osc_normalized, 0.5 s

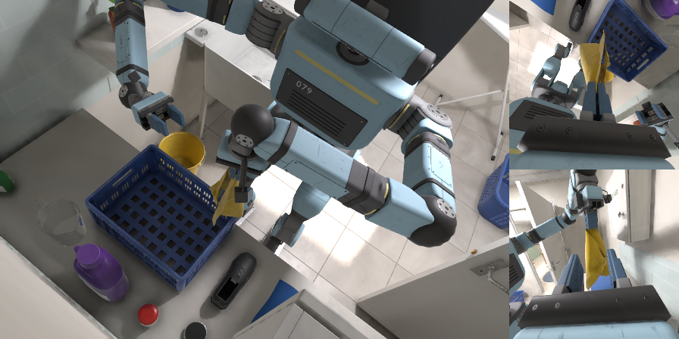R 529 -243 1390, 18 93 32, 98 -19 1, 40. L 559 -30 1448, -5 -2 -100, 38 -93 0, 2. Camera 935 116 2107, -52 -15 -84, -56 80 20

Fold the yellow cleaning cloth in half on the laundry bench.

[0.012, 0.021, -0.098, 0.036, 0.001, 0.025, 0.14, 0.000, -0.002, 0.000, 0.015, -0.002, -0.324, 1.00]
